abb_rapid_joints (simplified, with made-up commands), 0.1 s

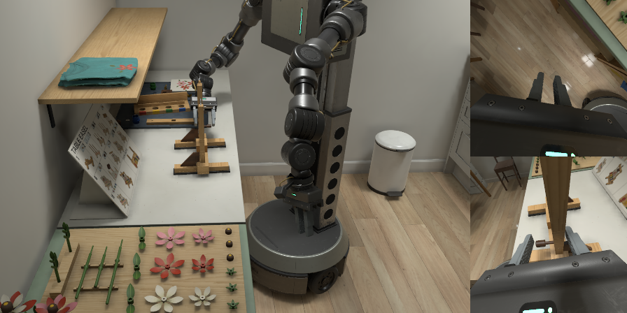R joints 5 36 -29 107 -41 -11 -155, 438 -128 895, 39 77 -50, 91 -41 7, 62. L joints 83 22 117 39 50 19 21, 580 683 955, 4 32 -95, 3 -95 -32, 20. Torso joints 870. Base. Camera 1242 1373 1734, -46 -73 -51, -85 53 1
T_ROB_R: MoveAbsJ [5.1,35.8,-29.1,106.5,-41.5,-11.1,-154.7], v10, fine, tool0;
T_ROB_R: g_MoveTo 62.5;
T_ROB_L: MoveAbsJ [82.7,21.6,117.0,39.2,49.9,18.8,20.6], v10, fine, tool0;
T_ROB_L: g_MoveTo 20.2;
Set_torso [869.6];
Set_base [0.0,0.0,0.0];

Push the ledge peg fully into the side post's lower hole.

T_ROB_R: MoveAbsJ [5.4,35.3,-29.4,105.9,-41.2,-11.4,-155.0], v50, fine, tool0;
T_ROB_R: g_MoveTo 51.1;
